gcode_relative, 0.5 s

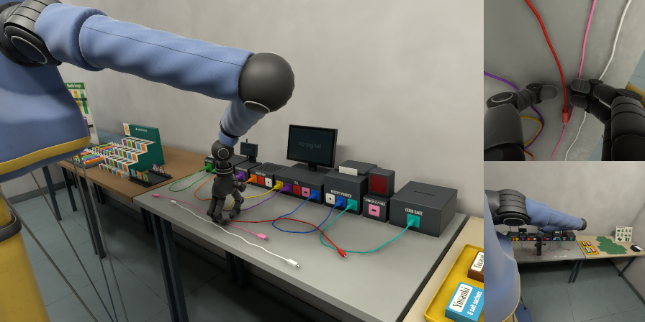R 457 -423 4, -1 4 -100, -100 9 1, 19, tips 0 -22 158, 15 19 159, -15 20 160. Base. Camera -368 -1119 570, 77 56 -31, 57 -82 -9

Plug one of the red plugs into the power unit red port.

G91 G1 X-0.2 Y39.0 Z-0.3 A1.1 B-0.1 C0.1 S21.5
M100 (index) 0.0 1.0 1.1
M100 (base) -0.2 0.0 0.0
